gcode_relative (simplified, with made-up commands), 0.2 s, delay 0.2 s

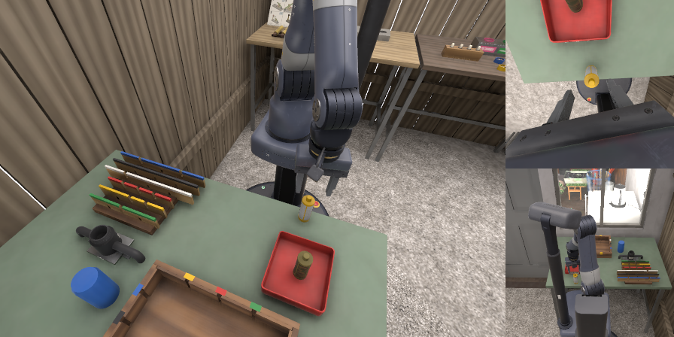R 314 133 132, 0 0 -100, 25 -97 0, 62. Base. Camera 715 136 590, -64 -26 -72, -38 92 0

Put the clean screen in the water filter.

G91 G1 X0.0 Y-1.8 Z-12.0 A0.0 B0.0 C-0.5 S62.4
